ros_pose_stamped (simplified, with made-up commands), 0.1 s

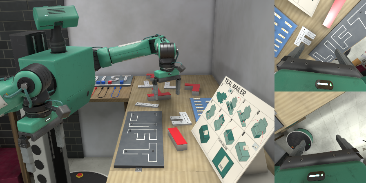R 405 -563 222, 0 0 -100, 0 -100 0, 110. L 567 88 171, 0 0 -100, -66 -75 0, 110. Base. Camera 862 -1034 606, -35 87 -34, 93 35 -4
right_pose: {position: {x: 0.4050, y: -0.5628, z: 0.2221}, orientation: {x: -1.000, y: 0.000, z: 0.001, w: 0.001}}
right_gripper: {position: 0.1100}
left_pose: {position: {x: 0.5665, y: 0.0884, z: 0.1714}, orientation: {x: 0.935, y: -0.355, z: 0.002, w: 0.000}}
left_gripper: {position: 0.1100}
base: {forward: 0.0000, left: 0.0000, turn_left: 0.000}

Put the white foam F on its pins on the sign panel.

right_pose: {position: {x: 0.4049, y: -0.5630, z: 0.2223}, orientation: {x: -1.000, y: 0.000, z: 0.000, w: 0.000}}
left_pose: {position: {x: 0.5826, y: 0.1271, z: 0.1358}, orientation: {x: 0.900, y: -0.436, z: 0.000, w: -0.002}}
